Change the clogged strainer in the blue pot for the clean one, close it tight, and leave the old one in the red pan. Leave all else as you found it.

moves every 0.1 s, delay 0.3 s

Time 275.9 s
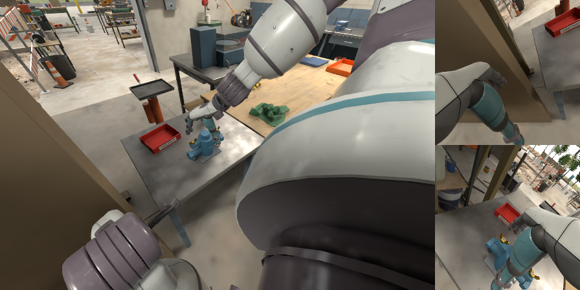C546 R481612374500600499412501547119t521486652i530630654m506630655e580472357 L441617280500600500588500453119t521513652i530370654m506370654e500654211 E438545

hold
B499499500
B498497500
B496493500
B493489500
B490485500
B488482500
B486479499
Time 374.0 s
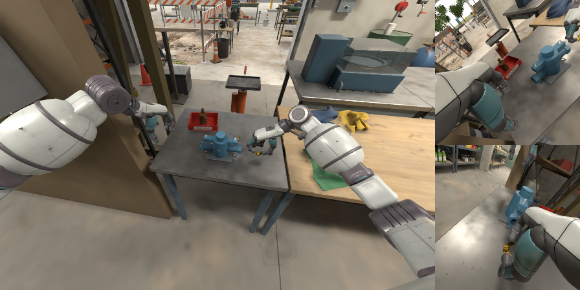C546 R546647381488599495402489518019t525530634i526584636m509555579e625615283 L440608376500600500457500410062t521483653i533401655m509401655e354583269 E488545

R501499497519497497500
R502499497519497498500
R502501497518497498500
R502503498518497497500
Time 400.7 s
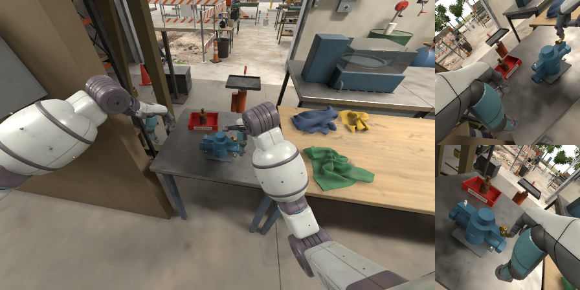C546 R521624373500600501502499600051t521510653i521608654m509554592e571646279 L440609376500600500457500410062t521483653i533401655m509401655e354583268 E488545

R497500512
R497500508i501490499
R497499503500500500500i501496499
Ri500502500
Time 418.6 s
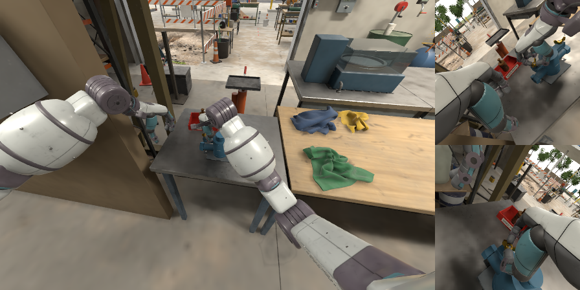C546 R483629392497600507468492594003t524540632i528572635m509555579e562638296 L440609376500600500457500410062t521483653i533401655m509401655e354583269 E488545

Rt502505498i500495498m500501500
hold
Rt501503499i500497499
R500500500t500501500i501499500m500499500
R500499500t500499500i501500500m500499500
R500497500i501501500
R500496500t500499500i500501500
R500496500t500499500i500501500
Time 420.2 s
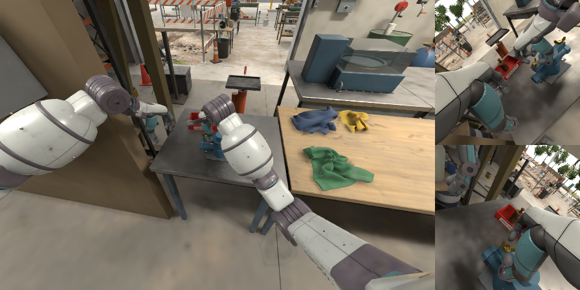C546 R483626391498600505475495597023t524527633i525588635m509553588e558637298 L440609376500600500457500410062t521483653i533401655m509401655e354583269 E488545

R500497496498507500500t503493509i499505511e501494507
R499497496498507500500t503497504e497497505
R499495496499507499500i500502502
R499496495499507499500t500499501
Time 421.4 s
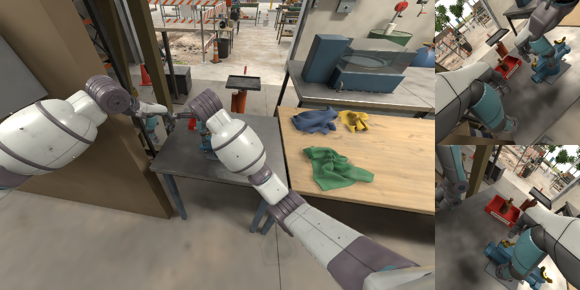C546 R482622385500600500502500600048t521511653i522606654m508554593e558633303 L440609376500600500457500410062t521483653i533401655m509401655e354583269 E488545

R511500486
R504501481
R494501479i499497500
R484500483
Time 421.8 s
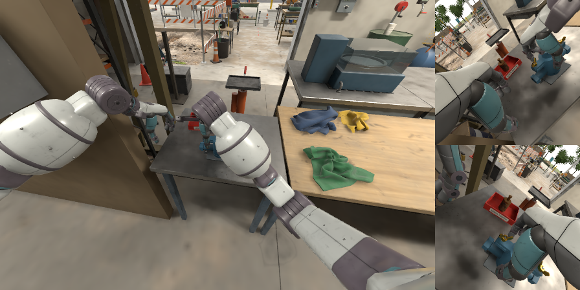C546 R486622382500600500502500600049t521511653i522607654m508554593e563634301 L440609376500600500457500410062t521483653i533401655m509401655e354583269 E488545

R478500491i500495500
R475500502
R478500512
R487500521i502498501
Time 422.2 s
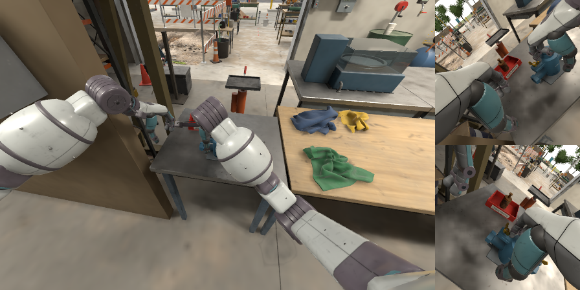C546 R483623375500600500503500600049t521511653i520608654m508554593e560636299 L440609376500600500457500410062t521483653i533401655m509401655e354583269 E488545

R499501523i501501501
R512501520i501503501e509494507
R520501513i500505500e516497502
R525500504i500506500e520501497
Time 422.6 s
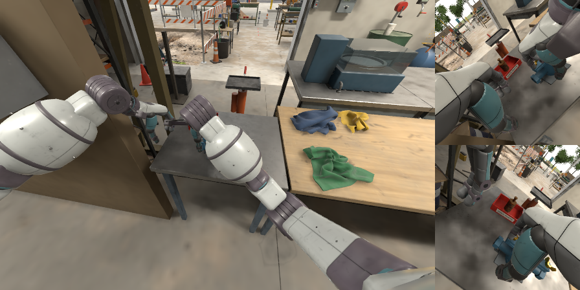C546 R477623380501600499503501600046t521511653i522600655m508554593e555634303 L440609376500600500457500410062t521483653i533401655m509401655e354583269 E488545

R523500493i499505499
R518501484i498503499
R508500479
R496500478i498498500
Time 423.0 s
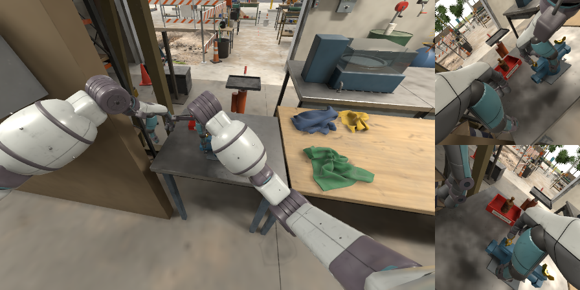C546 R484623384500600500502500600048t521511653i523606655m508554593e562633302 L440609376500600500457500410062t521483653i533401655m509401655e354583269 E488545

R485500482i499496500
R477500490i500495500
R476501501i501494500
R478501512i502494501
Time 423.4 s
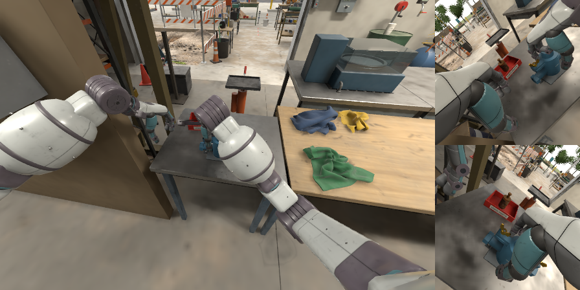C546 R485623376500600500502500600051t521511653i520610654m508554593e562636299 L440609376500600500457500410062t521483653i533401655m509401655e354583269 E488545

R486500520
R497501522
R509501520i501503500e508493507
R520501514i500505500
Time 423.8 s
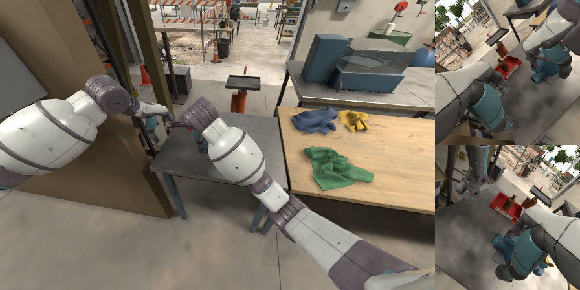C546 R477623378500600500503500600047t521511653i521602654m508554593e555634302 L440609376500600500457500410062t521483653i533401655m509401655e354583269 E488545

R525500506i500506500
R524500494i499505500
R518500485i498503499
R508500479
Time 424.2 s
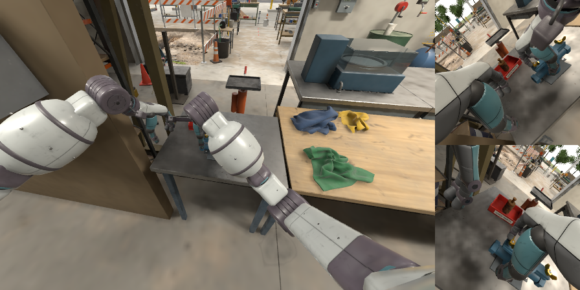C546 R481623384500600499502501600047t521511653i523603655m508554593e560633303 L440609376500600500457500410062t521483653i533401655m509401655e354583269 E488545

R497501478i499498500
R486500481
R479500489i500495500
R476501500i500494500
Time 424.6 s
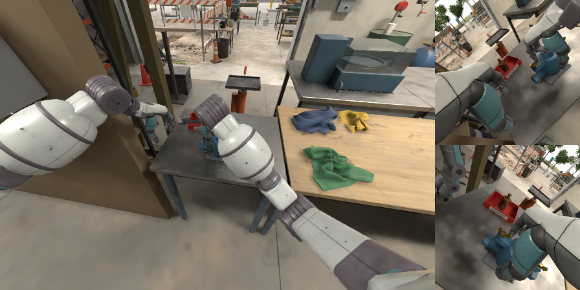C546 R487623378500600500502500600050t521511653i521610654m508554593e563636299 L440609376500600500457500410062t521483653i533401655m509401655e354583269 E488545

R478501510i501494500
R485500519i502496501
R495500523e496491512
R508501522e507493509
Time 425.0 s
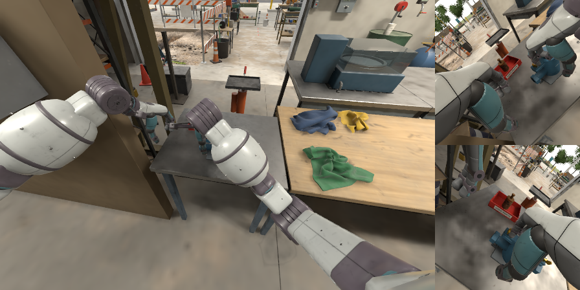C546 R479624376500600500503500600048t521511653i520605654m508554593e557636300 L440609376500600500457500410062t521483653i533401655m509401655e354583269 E488545

R518501515i500504500
R525501506i500505500
R525500496i499506500
R520500486
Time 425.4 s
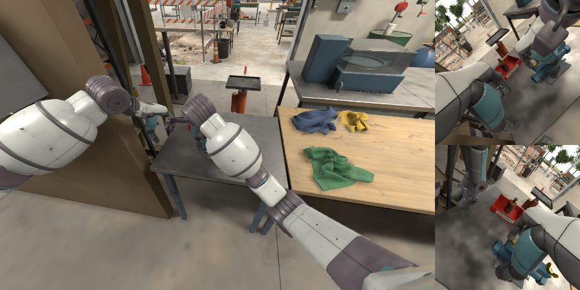C546 R479624383501600499502501600046t521511653i522600655m508554593e558633303 L440609376500600500457500410062t521483653i533401655m509401655e354583269 E488545

R510500480i498501499
R498501477
R488501480i499497500
R479500488i500495500
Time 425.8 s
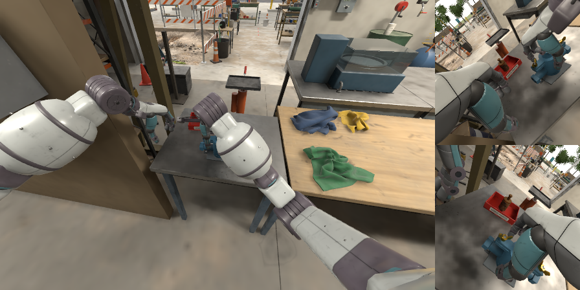C546 R487623381500600500502500600050t521511653i522609655m508554593e563635300 L440609376500600500457500410062t521483653i533401655m509401655e354583269 E488545

R476500499
R477500510i501494500
R484501518i501496501
R494501522i501499501e496491511
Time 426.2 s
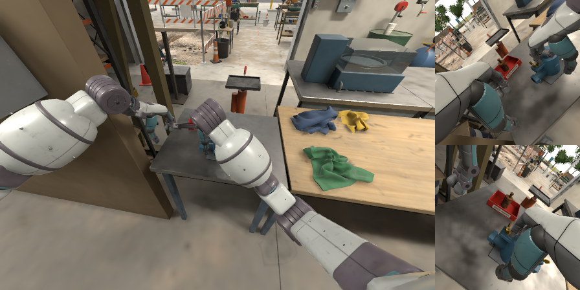C546 R482624375500600500503500600050t521511653i520608654m508554593e559636299 L440609376500600500457500410062t521483653i533401655m509401655e354583269 E488545

R506501521i501502501
R518500516i501504500
R523500508i500505500
R520500500i500505499
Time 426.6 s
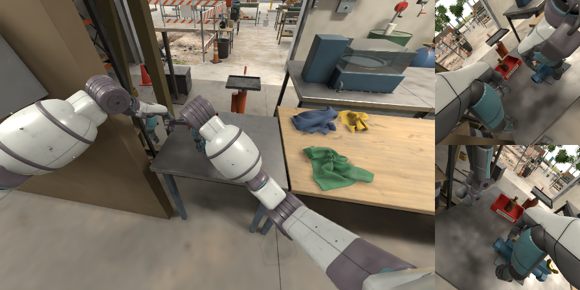C546 R477624381501600499502501600046t521511653i521600655m508554593e556633303 L440609376500600500457500410062t521483653i533401655m509401655e354583269 E488545

R514500496i499503499
R508500497
Ri498500500
Ri498499500
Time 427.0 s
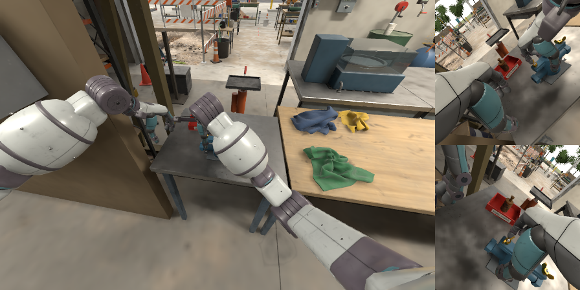C546 R484624383500600500502500600049t521511653i523606655m508554593e561634302 L440609376500600500457500410062t521483653i533401655m509401655e354583269 E488545

Ri498498500
Ri499497500
R502500498
R503500497500501500500i500496501
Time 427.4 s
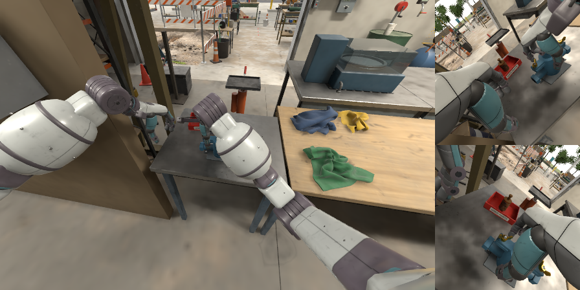C546 R485624383500600500502500600050t521511653i521608654m508554593e562634301 L440609376500600500457500410062t521483653i533401655m509401655e354583269 E488545

R504500495
R504500495i500496501
R503500494i500496500
R502500494i500496500
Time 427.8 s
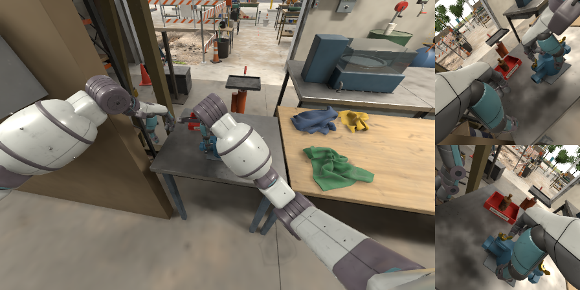C546 R486624382500600500503500600049t521511653i521607655m508554593e562634301 L440609376500600500457500410062t521483653i533401655m509401655e354583269 E488545

R501500493
R500500493i501495500
R499500493500500500500
R498500493
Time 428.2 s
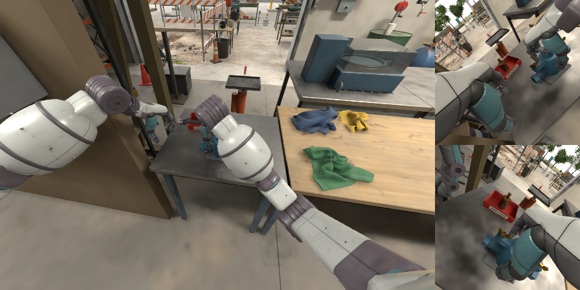C546 R487624380500600500503500600049t521511653i521607655m508554593e563635299 L440609376500600500457500410062t521483653i533401655m509401655e354583269 E488545

R497500493i501493500
R496499493i501492500
R495499493i501490500
R495499493i501488500
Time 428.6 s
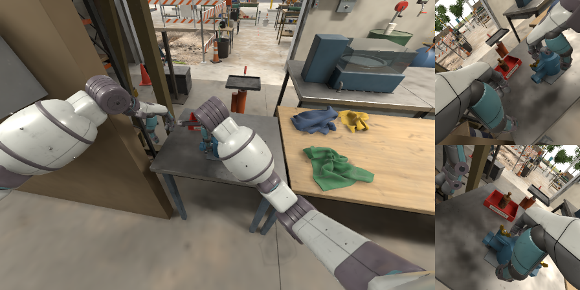C546 R487624378500600500503500600050t521511653i521609655m508554593e563636298 L440609376500600500457500410062t521483653i533401655m509401655e354583269 E488545

R494499493i502487500
R493499493i502485500
R492499493i503484500
R500499499500499500500i504482500
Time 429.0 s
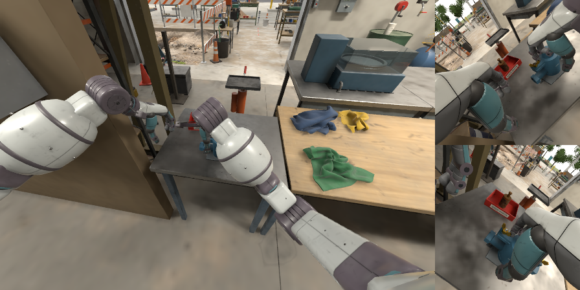C546 R486624376500600500504500600051t521511653i520612654m508554593e562636298 L440609376500600500457500410062t521483653i533401655m509401655e354583268 E488545

Ri504481500
Ri504481500
Ri503483500
R498499496
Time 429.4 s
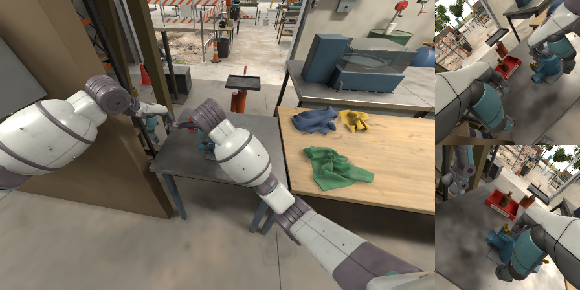C546 R486624377500600500505500600050t521511653i521608654m508554593e562636298 L440609376500600500457500410062t521483653i533401655m509401655e354583268 E488545

hold
R498499496i503483500 Lt500502500i500498500m500498500
R500499498 Lt500505500i500494500m500495500
R501496500t500499500 Lt500509500i500491500m500491500
R500486499t500495500i502488501 Lt500511500i500490500m500490500
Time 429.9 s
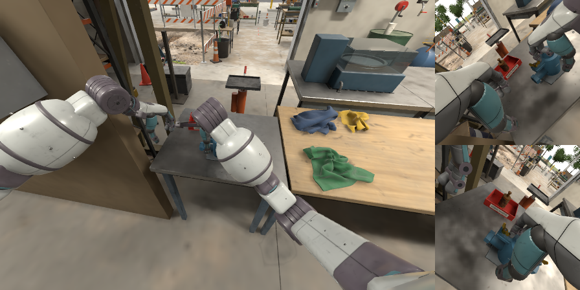C546 R486624377500600500504500600049t521511653i521607654m508554593e562636298 L440609376500600500457500410062t521483653i533401655m509401655e354583268 E488545

R500476498t500492501i502497502 Lt500512500i500489500m500489500
R504472497t500489500i502508502 Lt500511500i500489500m500489500
R515475498t500489500i499521500 Lt500511500i500489500m500489500
R529476497t500489500i498519500 Lt500511500i500490500m500489500
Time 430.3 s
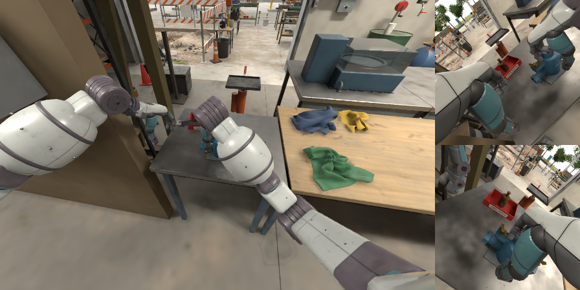C546 R487621377500600500504500600046t521508653i523595655m508554593e561635300 L440609376500600500457500410081t521493654i533391655m509391655e354583269 E488545

R540474496t500489499i498521497 Lt500511499i500490500m500489500
R542476495t500490499i499515497e542484509 Lt501508498i500492499m500491499
R541478494e558473513
R543477495500500500500e566466513
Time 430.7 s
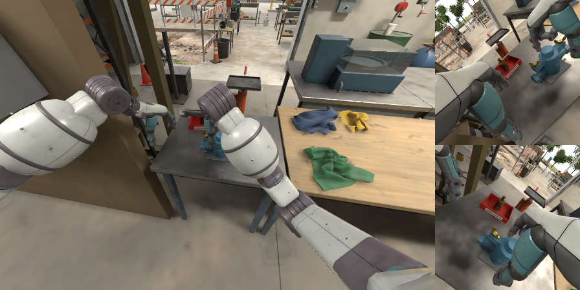C546 R495611376500600500503500600071t521494653i522617656m508554593e567632303 L440609376500600500457500410110t521507653i534376655m509377655e354583269 E488545

R545477495e567463509 Lm500499500
R546476495e571457506
R545476494e572451501
R539479495e562454497
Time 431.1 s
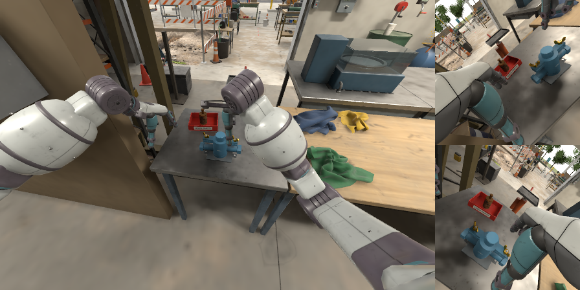C546 R512602374500600501503499600084t521487652i522628653m508554593e591620307 L440609376500600500457500410119t522514651i534370654m509370654e354583269 E488545

R530484496e548462494
R517491498e528477496
hold
R500500500
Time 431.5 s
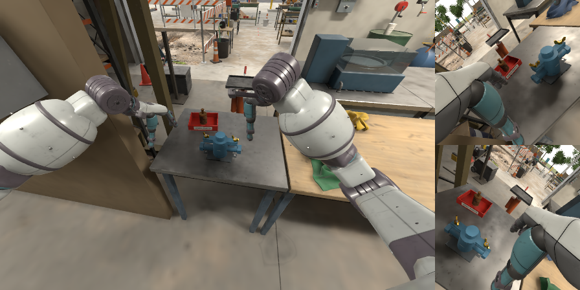C546 R528593372500600501503499600084t521486652i522627653m508554593e615603306 L440609376500600500457500410119t522514651i534370654m509370654e354583269 E488545

hold
hold
R501500500
hold
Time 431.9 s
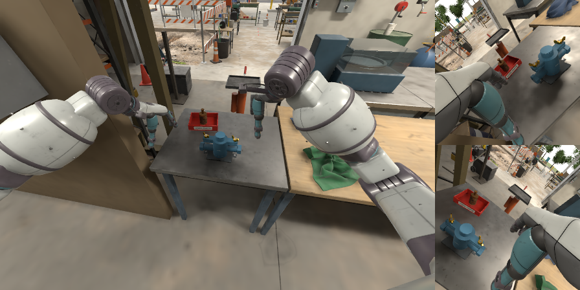C546 R531591371500600500503500600084t521486652i522627653m508554593e619600306 L440609376500600500457500410119t522513652i534370654m509370654e354583269 E488545

L501500500
hold
hold
hold
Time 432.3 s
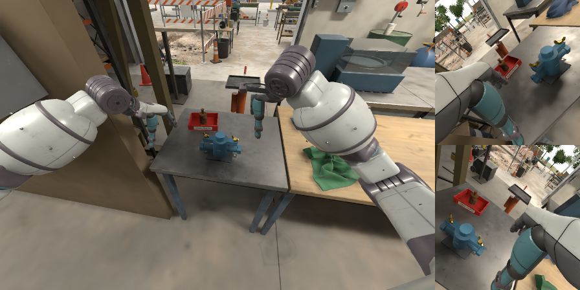C546 R531591371500600500503500600084t521486652i522627653m508554593e618600306 L440609376500600500457500410119t522513652i534370654m509370654e354583269 E488545

hold
hold
hold
hold
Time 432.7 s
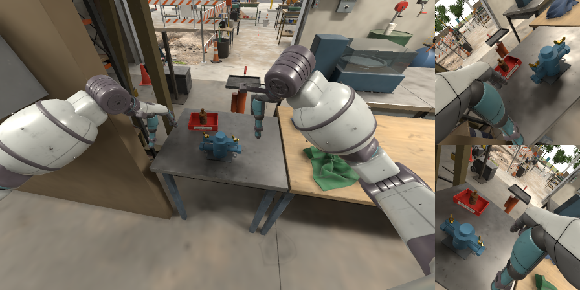C546 R531591371500600500503500600084t521486652i522627653m508554593e618600306 L440609376500600500457500410119t522513652i534370654m509370654e354583269 E488545

hold
hold
hold
hold
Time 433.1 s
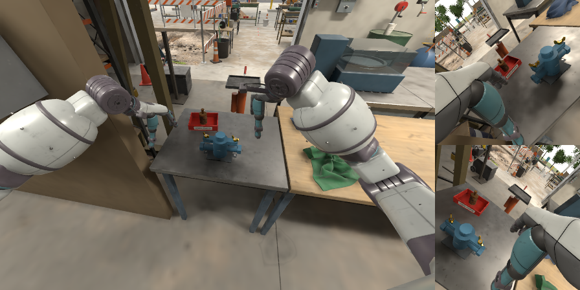C546 R531591371500600500503500600084t521486652i522627653m508554593e618600306 L440609376500600500457500410119t522513652i534370654m509370654e354583269 E488545

hold
hold
hold
hold
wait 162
done
